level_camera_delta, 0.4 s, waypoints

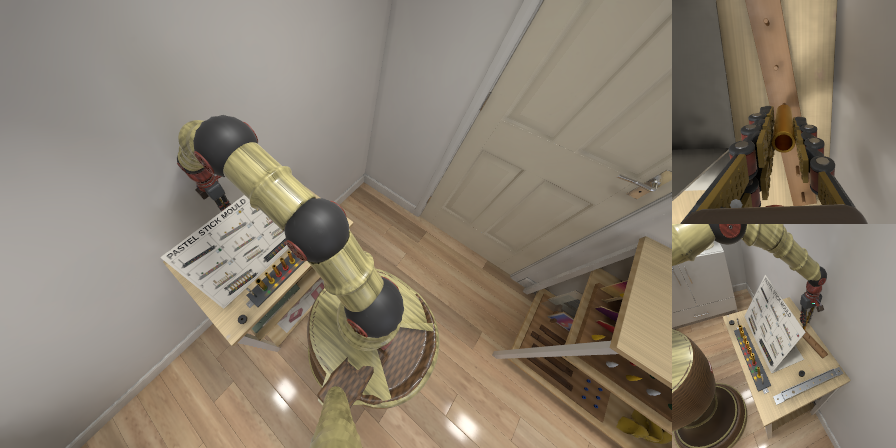R -454 842 561, 0 100 -1, -75 1 66, 19. Base. Camera 1755, 0 86 50, 100 -1 0

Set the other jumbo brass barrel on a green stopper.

R614458570500497500481 B500500500
